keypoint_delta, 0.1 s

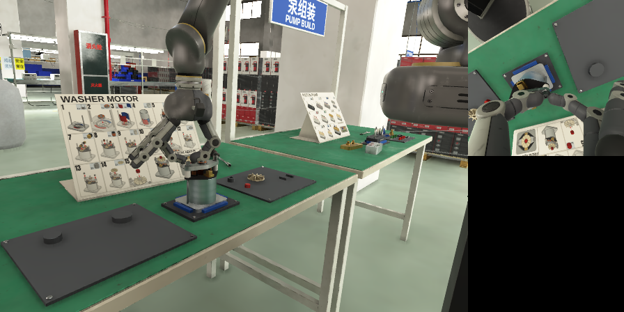R -103 206 747, 0 100 0, -94 0 -34, 8, tips 0 -17 158, 30 123 159, 0 14 160, -30 125 157. Base. Camera 328, 1 24 97, 100 -5 0

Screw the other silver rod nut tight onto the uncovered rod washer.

R500500500493500497508500503t500505500i500502498m500495500r500500500 B500500500
